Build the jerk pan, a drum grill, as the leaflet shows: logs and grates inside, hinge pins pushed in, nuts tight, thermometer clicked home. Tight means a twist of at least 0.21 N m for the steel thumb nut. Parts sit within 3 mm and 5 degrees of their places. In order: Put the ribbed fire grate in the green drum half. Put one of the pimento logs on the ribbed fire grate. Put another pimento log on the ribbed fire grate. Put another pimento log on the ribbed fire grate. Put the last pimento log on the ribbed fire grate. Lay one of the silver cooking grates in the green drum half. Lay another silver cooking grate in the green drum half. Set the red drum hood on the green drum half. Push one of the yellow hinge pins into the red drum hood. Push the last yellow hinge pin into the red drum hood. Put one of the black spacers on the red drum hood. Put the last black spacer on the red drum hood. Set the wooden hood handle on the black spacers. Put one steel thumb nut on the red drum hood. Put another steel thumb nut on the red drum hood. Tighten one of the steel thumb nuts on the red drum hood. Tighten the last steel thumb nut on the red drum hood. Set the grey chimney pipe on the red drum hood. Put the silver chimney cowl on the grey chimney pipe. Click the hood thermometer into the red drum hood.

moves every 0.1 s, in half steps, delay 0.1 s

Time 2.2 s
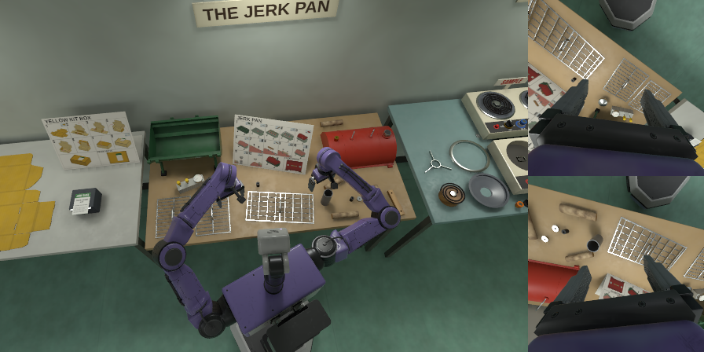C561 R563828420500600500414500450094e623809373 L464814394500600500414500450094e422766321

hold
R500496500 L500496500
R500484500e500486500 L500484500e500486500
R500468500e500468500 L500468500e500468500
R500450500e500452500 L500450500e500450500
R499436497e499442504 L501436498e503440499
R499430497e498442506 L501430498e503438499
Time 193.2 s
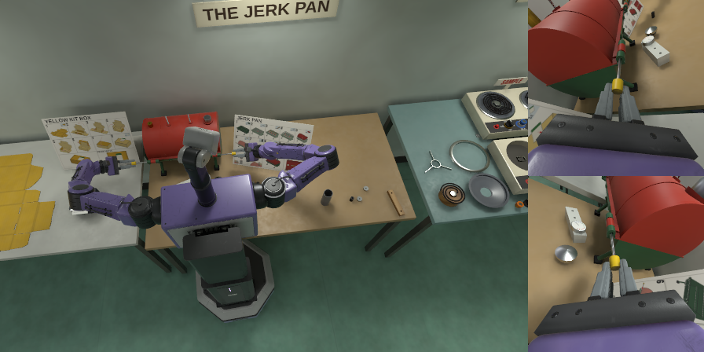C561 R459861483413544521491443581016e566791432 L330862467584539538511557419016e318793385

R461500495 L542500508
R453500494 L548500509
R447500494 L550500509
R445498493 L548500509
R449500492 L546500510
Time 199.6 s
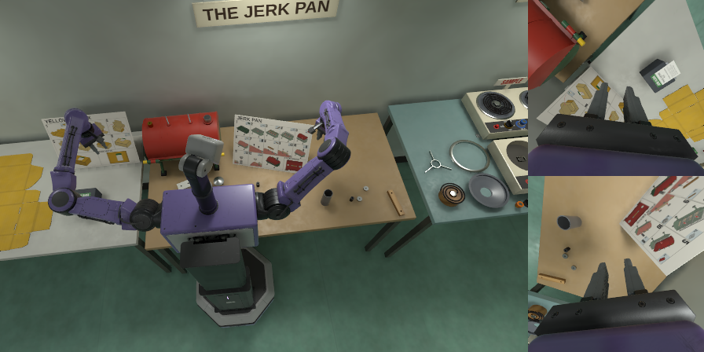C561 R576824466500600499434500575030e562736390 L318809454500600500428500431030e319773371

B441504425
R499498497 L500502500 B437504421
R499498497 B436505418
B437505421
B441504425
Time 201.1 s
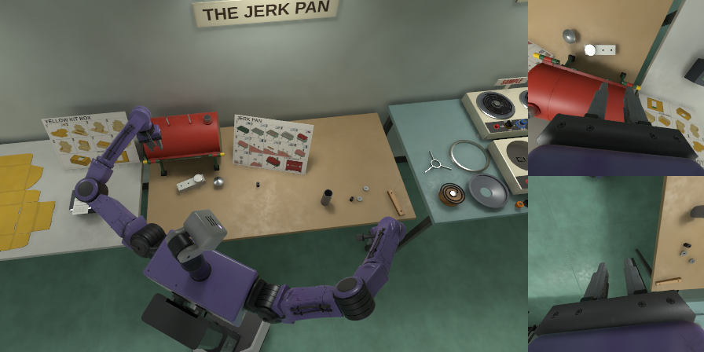C561 R612823342500600500481500598030e564736284 L383809460501600500403501477030e343773389

B551497435
R504504500500500500500 L507500503 B559496428
R503502499 B564496421
L504500501 B568495417
B570494414
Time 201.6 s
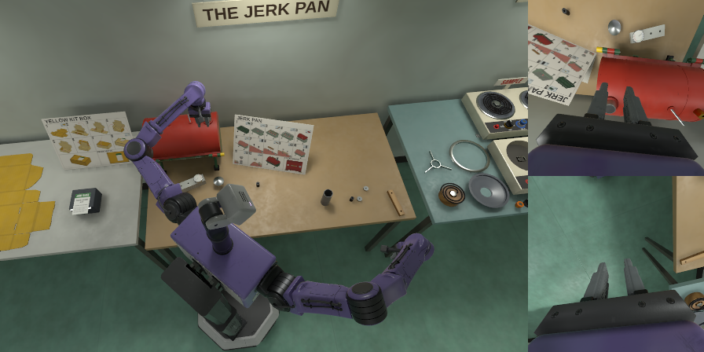C561 R634823325500600500505500600030e572735280 L441809495500600500400500501030e385772436

B571494413
B569494417
B565495423
B559495430
B552496439
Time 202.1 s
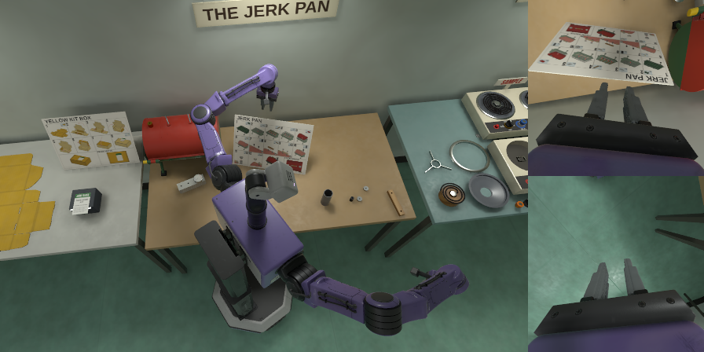C561 R654824299500600500533500594030e580735273 L516809517500600500404500529030e445772475

B544497449
R496498499 L494498498 B534498463
R497498501 B523499475
L490498498 B512499487
R495494502 L487498499
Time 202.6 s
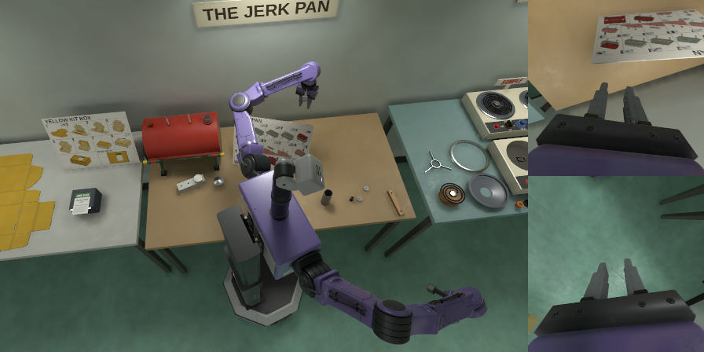C561 R660824286500600500545500589030e584735269 L551809519499600500409500541030e475772487

hold
hold
hold
hold
hold
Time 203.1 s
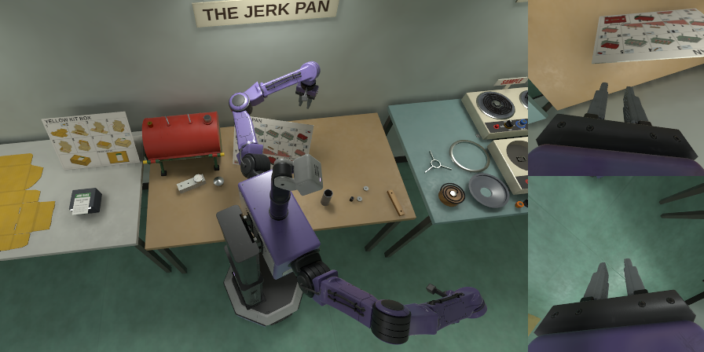C561 R660824286500600500545500589030e584735270 L549809519500600500409500541030e474773487

hold
hold
hold
hold
hold
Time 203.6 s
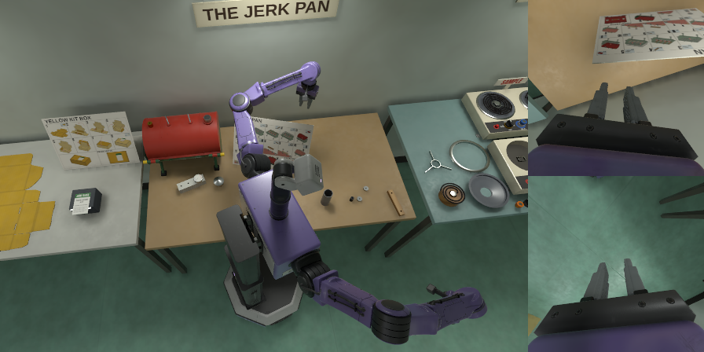C561 R659824286500600500545500589030e584735270 L549809519500600500409500541030e474773487

L512510487500506500500 B500500500
L522522472500512500505
L542540448500522500500
L560556427500530500500
L573568411500538500500
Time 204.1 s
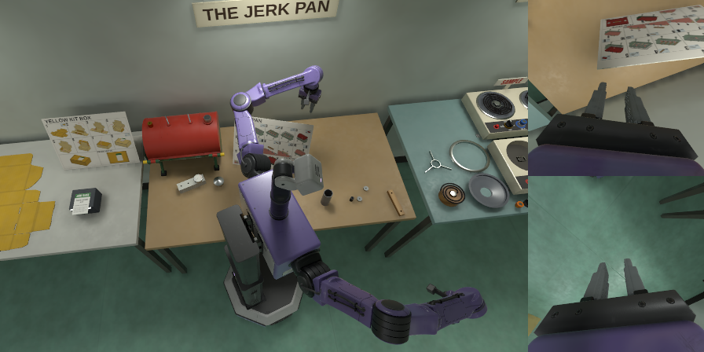C561 R659823286500600500545500589030e584735270 L555814513500600500413500549035e476772487

L577574404500542500500
L581576401500542500500
L581576401498542499500
L582578399498542499500e574488504
L582578399499544497500
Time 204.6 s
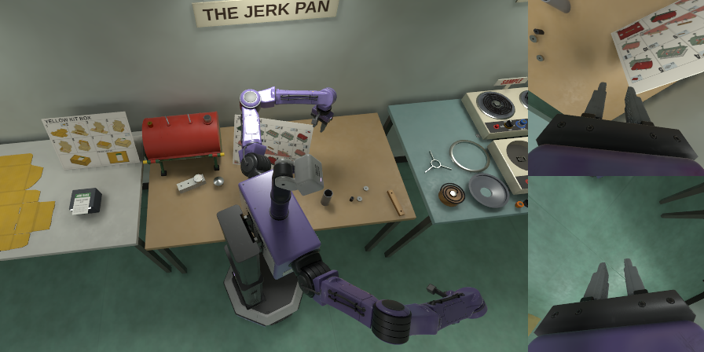C561 R660824286500600500545500589030e584735270 L570829494499600500430499571035e487768488

L582578397499544497500
L584578398499544497500
L582578399501542498500e604502488
L583576400501542498500e608512483
L582576399499544497500
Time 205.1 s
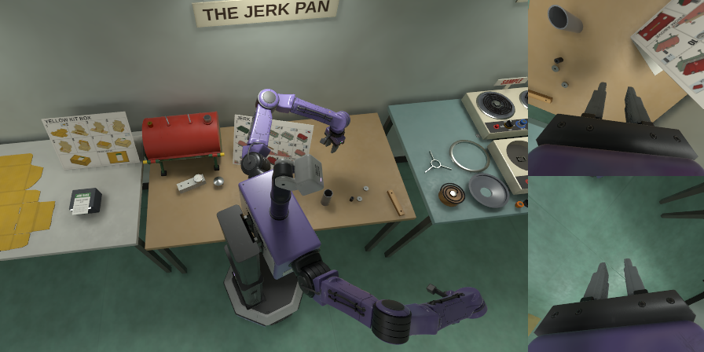C561 R660824286500600500545500589030e584735270 L586844473499600501454499589035e506767486

L584578398498544499500
L583578400498544499500
L583578400501542498500e611536454
L581580401499544497500e604546449
L578584402499544497500e603558442
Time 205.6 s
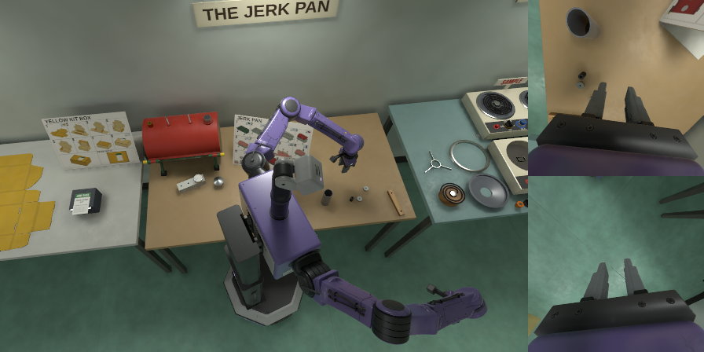C561 R660824286500600500545500589030e584735270 L602860454499600500482500598035e529773478

L576590408499546497500e594568439
L571594414501544498500
L555594434501540498500
L538586453501532498500
L520570476
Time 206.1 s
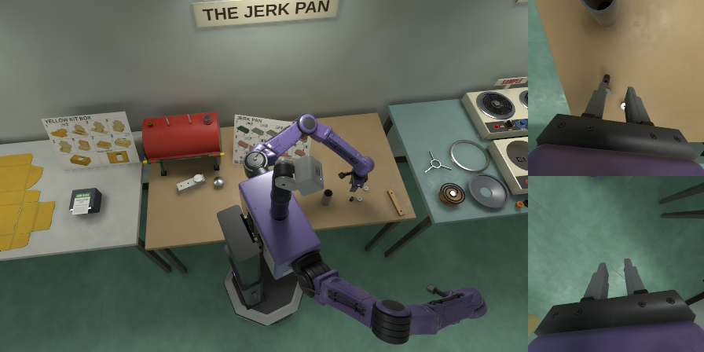C561 R660824286500600500545500589030e584735270 L615878438499600500511500599035e545786466

L508554490499510497500
L503534499
hold
hold
hold
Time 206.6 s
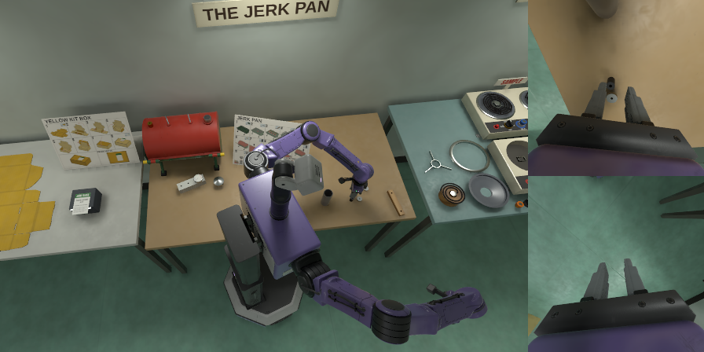C561 R660824286500600500545500589030e584735270 L616885436500600500516500599035e547790463

hold
L504510495
L508522490e510522485
L510540485e513532477
L511552483e516542472
L510556487e513542473
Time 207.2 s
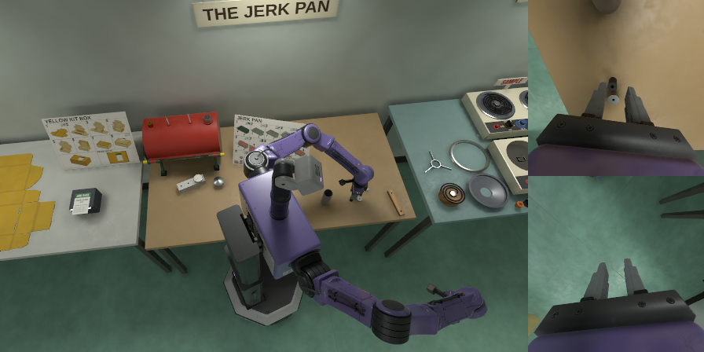C561 R660824286500600500545500589030e584735270 L617890435500600500515500599035e548794460

L506552491
L501542496
L500532500
hold
hold
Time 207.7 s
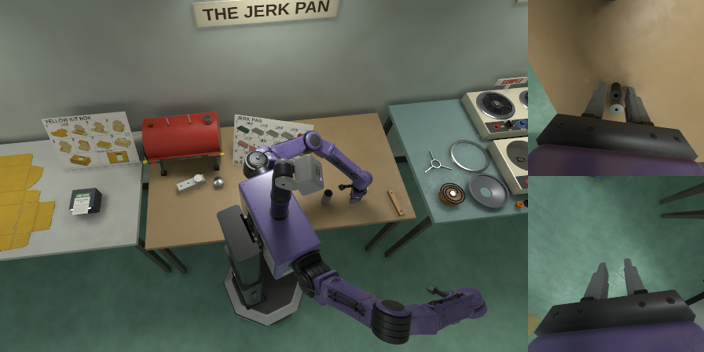C561 R660824286500600500545500589030e584735270 L618898434500600500515500599035e550800457

hold
hold
L500500500500500500465
hold
hold
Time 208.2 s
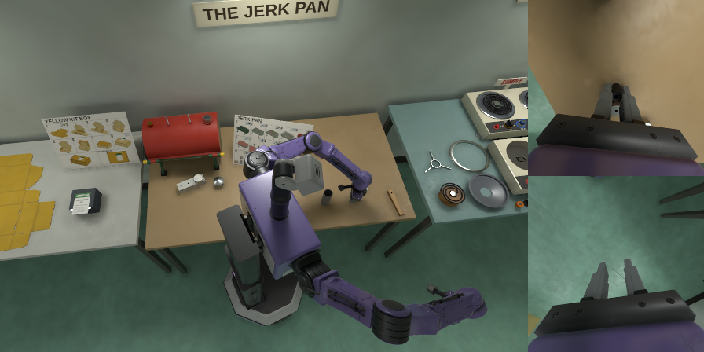C561 R660824286500600500545500589030e584735270 L618899434500600500516500599018e550800457

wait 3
L498482499
L500458500
L500420500
L500390500e487434533
L498368499e484422535
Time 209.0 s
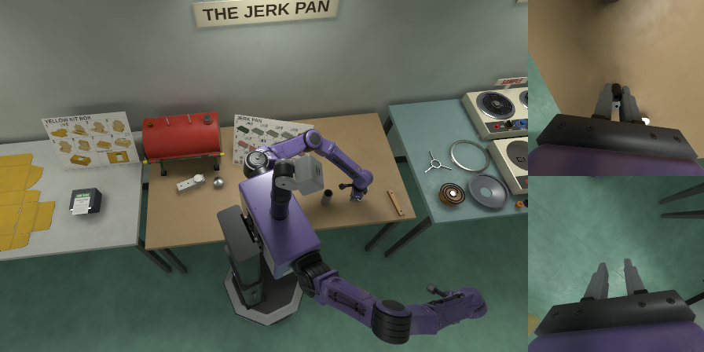C561 R660824286500600500545500589030e584735270 L618891433501600500515500599018e549793460

L497358501e482424534
L500352500e481418525
L499352502e481424520
L500352500e481424514
L500362500e484432509
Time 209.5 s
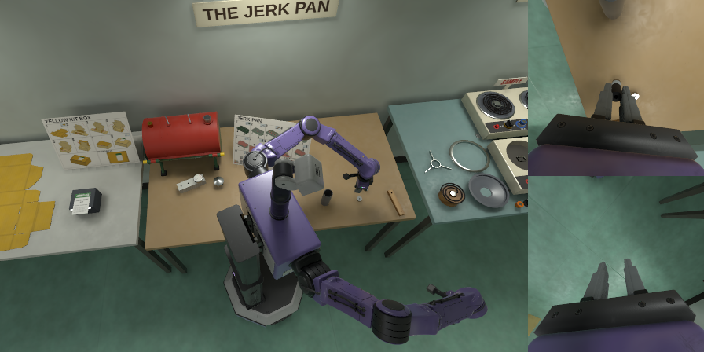C561 R660824286500600500545500589030e584735270 L618863434501600500515500599018e545778466

L498386499e488444504
L500414500
L498450499
hold
L500492500
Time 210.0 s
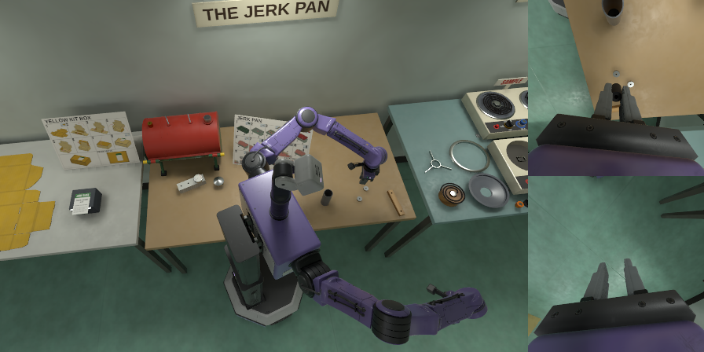C561 R660824286500600500545500589030e584735270 L618844433500600500515500599018e543769466

hold
hold
B500500502
B500500509
B500500519
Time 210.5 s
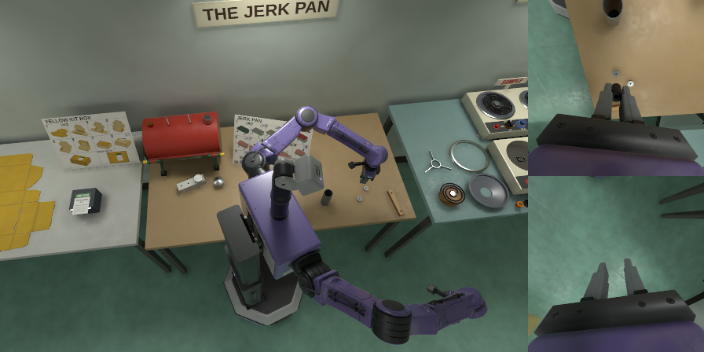C561 R660824287500600500544500590030e585735270 L617844434500600500515500599018e542769466

B501500531
R500498504 L499500504 B501500541
B501500550
R500500504 L499500504 B501500559
R499500504 L497500503 B501500566
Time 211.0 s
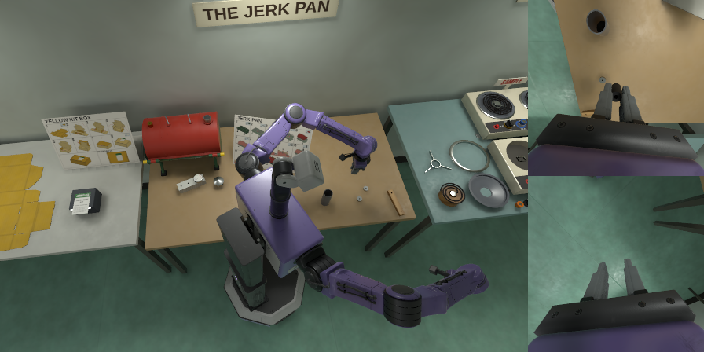C561 R669824311500600500531500595030e597735283 L605844451500600500500500600018e526769471

B501500573
R499498504 B501500578
L497500501 B501500583
R499498502 B502500586
B502500588
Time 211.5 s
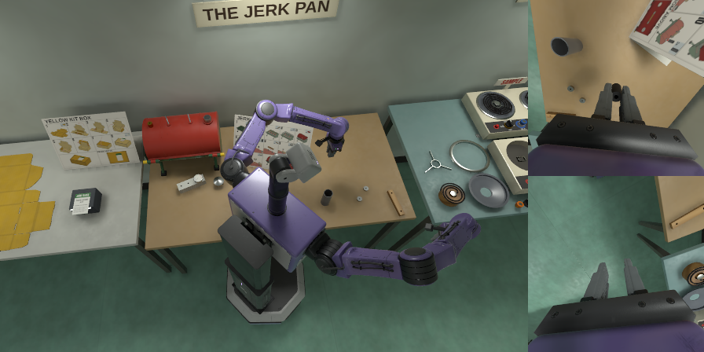C561 R674824359500600500504500600030e613735312 L575844475500600500473500596018e493769474

B502500588
B501500587
B501500585
B501500581
B502500576
